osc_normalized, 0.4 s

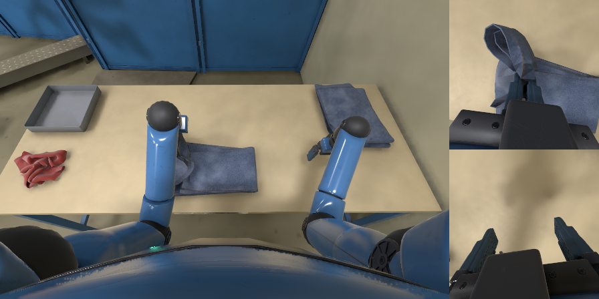R 482 -392 912, 9 0 -100, 0 -100 0, 94. L 521 170 1054, 48 10 -87, 3 -99 -10, 10. Base. Head 0 60. Camera 97 0 1641, 50 0 -87, 0 -100 0

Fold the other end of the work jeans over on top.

[0.000, 0.000, 0.000, 0.000, 0.000, 0.000, -1.00, 0.003, -0.350, -0.036, 0.013, 0.026, -0.001, 0.83, 0.000, 0.000, 0.000, 0.000, 0.000]
